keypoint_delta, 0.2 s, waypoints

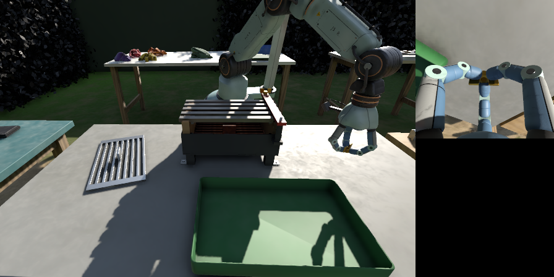R 407 359 532, 1 100 1, 99 -1 12, 10, tips 0 -13 132, 10 5 132, -13 7 132. Base. Camera 451, -1 50 87, 100 2 0

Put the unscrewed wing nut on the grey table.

R523582497513499498492499496t500505497i494497496m507495495 B500500500
